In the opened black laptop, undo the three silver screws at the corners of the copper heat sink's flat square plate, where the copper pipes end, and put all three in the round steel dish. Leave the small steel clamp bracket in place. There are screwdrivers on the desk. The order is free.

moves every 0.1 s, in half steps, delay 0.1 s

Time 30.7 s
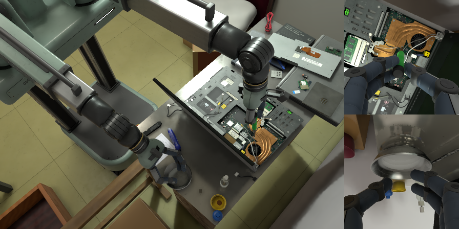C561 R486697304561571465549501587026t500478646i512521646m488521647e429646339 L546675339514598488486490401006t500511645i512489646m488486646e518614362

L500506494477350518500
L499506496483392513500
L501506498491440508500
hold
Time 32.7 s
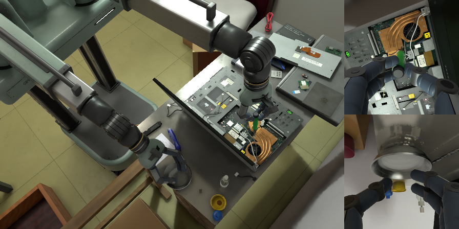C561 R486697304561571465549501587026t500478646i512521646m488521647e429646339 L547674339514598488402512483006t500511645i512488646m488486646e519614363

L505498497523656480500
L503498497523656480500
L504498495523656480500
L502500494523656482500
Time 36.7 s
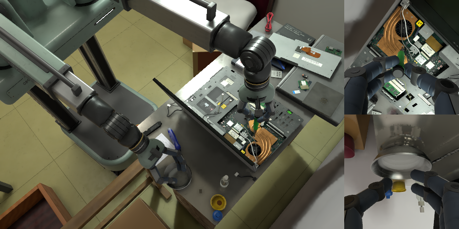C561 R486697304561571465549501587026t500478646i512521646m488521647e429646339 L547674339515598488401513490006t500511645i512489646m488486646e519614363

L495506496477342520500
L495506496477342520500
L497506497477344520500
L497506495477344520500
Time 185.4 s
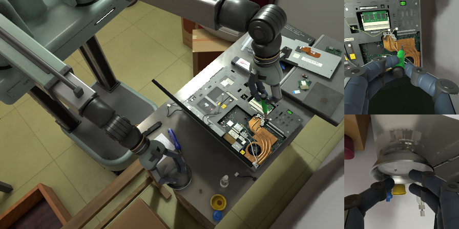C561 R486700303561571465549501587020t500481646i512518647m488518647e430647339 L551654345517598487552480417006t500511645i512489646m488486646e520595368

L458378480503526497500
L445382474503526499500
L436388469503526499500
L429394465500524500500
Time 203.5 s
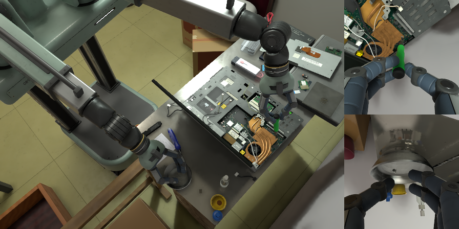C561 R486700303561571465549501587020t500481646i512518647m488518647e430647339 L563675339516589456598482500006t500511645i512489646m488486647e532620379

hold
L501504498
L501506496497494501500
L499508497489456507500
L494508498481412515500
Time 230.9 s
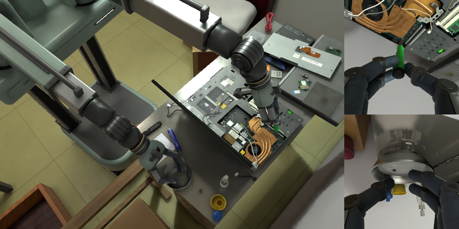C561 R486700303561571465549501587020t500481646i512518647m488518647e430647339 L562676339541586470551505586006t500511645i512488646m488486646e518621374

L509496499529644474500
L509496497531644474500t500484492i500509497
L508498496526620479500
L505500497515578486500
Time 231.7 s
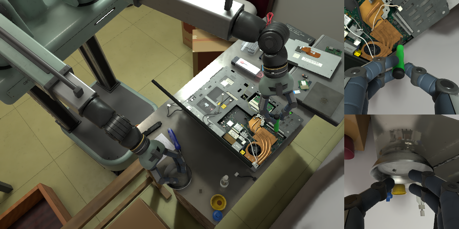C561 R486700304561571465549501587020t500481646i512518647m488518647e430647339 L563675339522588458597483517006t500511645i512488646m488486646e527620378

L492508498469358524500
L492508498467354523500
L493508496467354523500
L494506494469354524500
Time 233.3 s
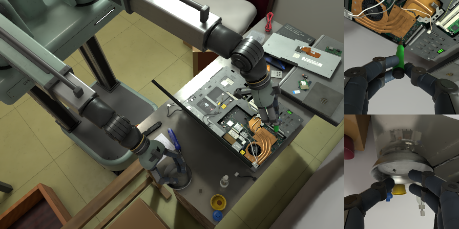C561 R486700303561571465549501587020t500481646i512518647m488518647e430647339 L562676339541586470551505586006t500511645i512488646m488486646e518621374

L509496499529644474500
L509496497529644474500
L507498498524620478500
L505500497515578486500
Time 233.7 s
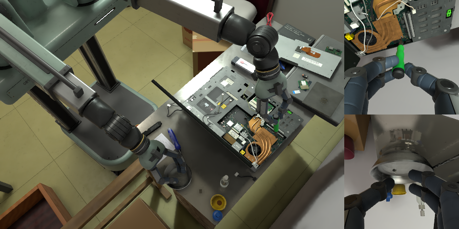C561 R486700303561571465549501587020t500481646i512518647m488518647e430647339 L563675339523588458597484521006t500511645i512488646m488486646e529620378

L501504498503512497500
L498506499489444509500
L494508500477394518500
L491508501472366522500
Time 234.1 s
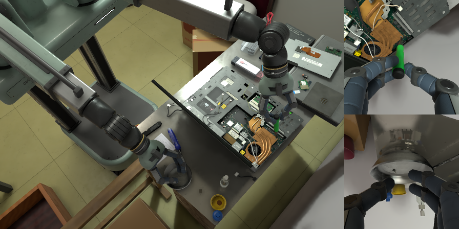C561 R486700304561571465549501587020t500481646i512518647m488518647e430647339 L563675339522588458597483516006t500511645i512488646m488486646e527620378

L492508499469358524500
L492508498469354524500
L493508496467354523500
L494506494467354523500
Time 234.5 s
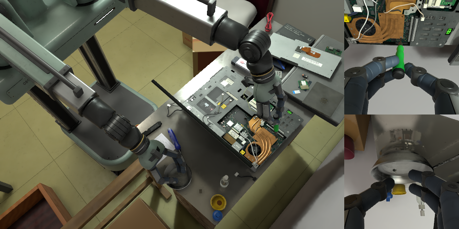C561 R486700304561571465549501587020t500481646i512518647m488518647e430647339 L562676339540586469557503582006t500511645i512488646m488486646e517621372

L494506492467354523500
L497506491469352524500
L501506492475376519500
L500506494486420512500
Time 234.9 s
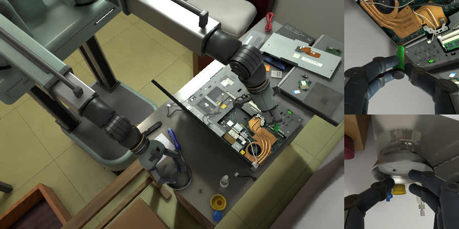C561 R486700303561571465549501587020t500481646i512518647m488518647e430647339 L561676339545588489479522595006t500511645i512489646m488486646e515620360

hold
hold
L502506501
hold
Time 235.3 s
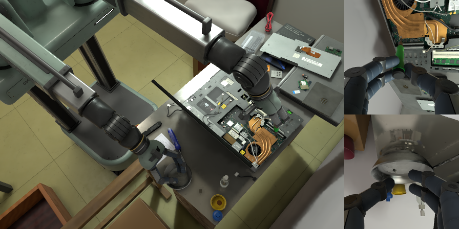C561 R486700303561571465549501587020t500481646i512518647m488518647e430647339 L561676338544590496456525586006t500511645i512489646m488486646e516619357

hold
L502500501
L500496500501506498500
L501496503509544490500
L503496505518588483500
L503498509526622477500
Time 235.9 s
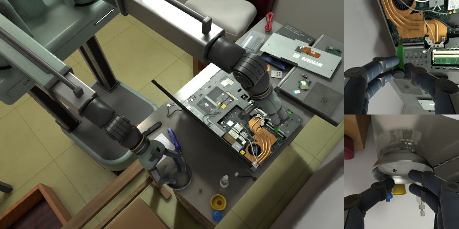C561 R486700303561571465549501587020t500481646i512518647m488518647e430647339 L561676338545589493467524591006t500511645i512488646m488486646e515620361

L503498509531638476500
L506498508531642474500t500485493m500516493
L507496504531644474500
L508496502529644474500
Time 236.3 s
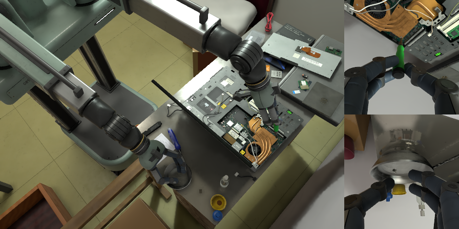C561 R486700303561571465549501587020t500481646i512518647m488518647e430647339 L561675339543586473543508590006t500511645i512488646m488486646e517621373

L510496501529646474500
L509496499529646474500
L507496498529638476500
L505500497521600481500
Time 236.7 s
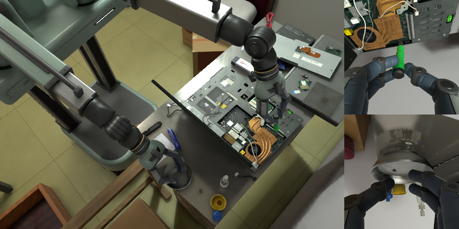C561 R486700303561571465549501587020t500481646i512518647m488518647e430647339 L562675339525587459595487530006t500511645i512488646m488486646e528620378

L503504497509548490500
L500508500495476503500
L496508501481416513500
L494508500472376521500
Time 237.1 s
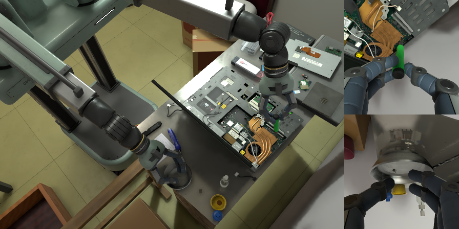C561 R486700304561571465549501587020t500481646i512518647m488518647e430647339 L563675339520588458598482508006t500511645i512488646m488486646e529620378

L492508499469360524500
L492508498469356526500
L493508496469354524500
L494506494469352524500
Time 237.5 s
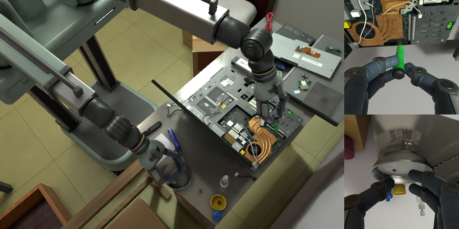C561 R486700304561571465549501587020t500481646i512518647m488518647e430647339 L562676339538586466566500575006t500511645i512489646m488486646e518621373

L494506492467352523500
L496506492467352523500
L496504492470360522500
L499500496480398517500
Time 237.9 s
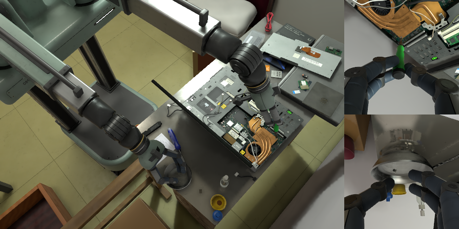C561 R486700303561571465549501587020t500481646i512518647m488518647e430647339 L561676339546588487489521597006t500511645i512489646m488486646e515620362

L499496497491450508500
L501496503506522496500
L501496504518582485500
L503498509526620477500
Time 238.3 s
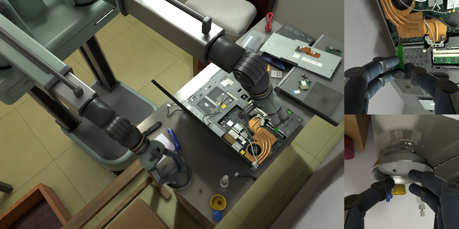C561 R486700303561571465549501587020t500481646i512518647m488518647e430647339 L561676338545589493467523592006t500511645i512488646m488486646e515620361

L505498510529638474500
L506498508529642474500
L507496504531644474500
L508496502531644474500
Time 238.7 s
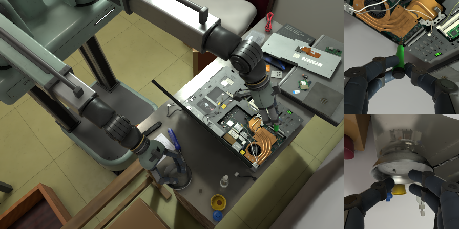C561 R486700303561571465549501587020t500481646i512518647m488518647e430647339 L561675339543586472543508590006t500511645i512488646m488486646e517621373

L510496501529646474500
L509496499529646474500
L507496498529638476500
L505500497521600481500
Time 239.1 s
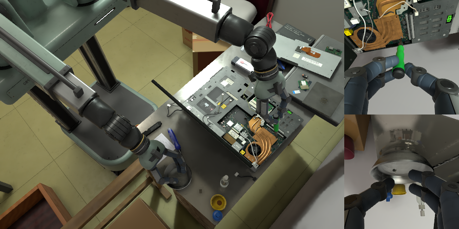C561 R486700303561571465549501587020t500481646i512518647m488518647e430647339 L562675339526587459595486530006t500511645i512488646m488486646e528620378

L503504497509548490500
L500506500494476504500
L496508501481416515500
L494508500472376521500
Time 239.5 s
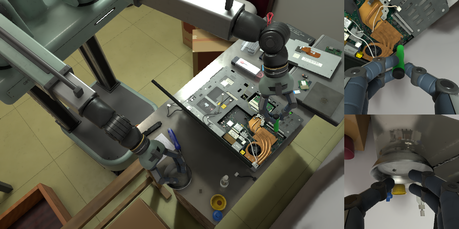C561 R486700304561571465549501587020t500481646i512518647m488518647e430647339 L563675339520588457598482508006t500511645i512488646m488486646e529620378

L492508499469360524500
L490508497469354524500
L493508496469354524500
L494506494469354524500
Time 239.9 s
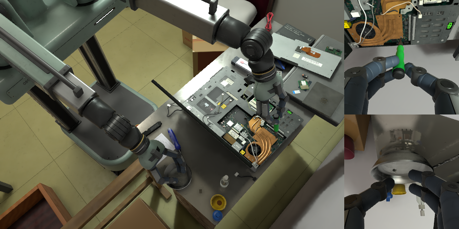C561 R486700304561571465549501587020t500481646i512518647m488518647e430647339 L562676339538586466566500575006t500511645i512489646m488486646e517621373

L496506492467352523500
L496506492467352523500
L497506491470360522500
L500506494478398516500
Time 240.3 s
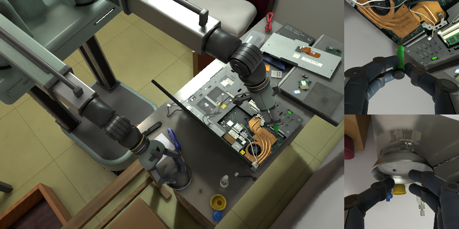C561 R486700303561571465549501587020t500481646i512518647m488518647e430647339 L561676339546588487489520597006t500511645i512489646m488486646e515620362

L501506496489442509500
hold
hold
hold
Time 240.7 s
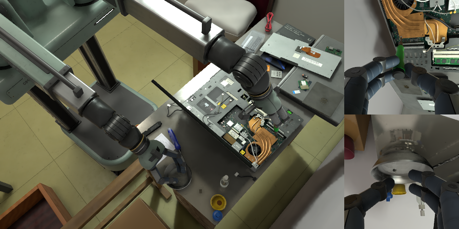C561 R486700303561571465549501587020t500481646i512518647m488518647e430647339 L561676338544590496456525586006t500511645i512489646m488486646e516619358

hold
L500500500
L499496502503506499500
L501496504511544491500
L503496505520588483500
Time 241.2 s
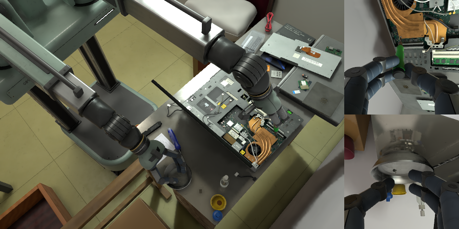C561 R486700303561571465549501587020t500481646i512518647m488518647e430647339 L561676338544589495461524589006t500511645i512488646m488486646e515619359

L504498508526622477500
L506498508529638476500
L506498508529642474500
L506496506531644474500
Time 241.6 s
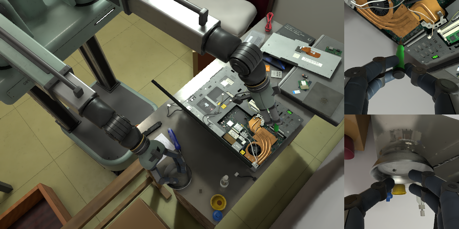C561 R486700303561571465549501587020t500481646i512518647m488518647e430647339 L561675339543586472543508590006t500511645i512488646m488486646e515621370

L508496502531644474500
L510496501531646474500
L509496499529646474500
L507496498527638475500
